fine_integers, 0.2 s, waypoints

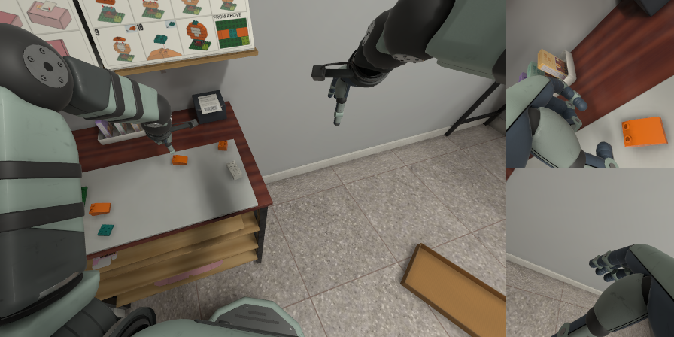R 550 -116 1104, 0 0 -100, 100 0 0, 81, tips 13 -10 103, 18 89 104, 3 90 105, -11 90 102. L 566 346 891, -2 -1 -100, -73 -69 2, 29, tips 13 -11 91, 13 -68 92, 5 -37 62, -8 -34 55. Base. Camera 129 11 1398, 60 8 -79, 14 -99 0
54964,-11592,110415,-22211,-22212,27,8060,1252,-1033,10330,1775,8897,10428,330,8961,10529,-1055,8988,10218,56606,34594,89125,28699,-12380,-175,2851,1310,-1106,9080,1289,-6771,9157,538,-3663,6204,-820,-3369,5508,0,0,0

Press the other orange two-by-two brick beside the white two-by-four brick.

54983,-11625,110394,-22202,-22205,13,8060,1251,-1032,10330,1776,8897,10428,329,8961,10529,-1056,8988,10219,59389,30171,87940,27304,-15198,-99,2875,1303,-1034,9076,1269,-6763,9159,540,-3646,6197,-822,-3377,5469,1,-3,-2
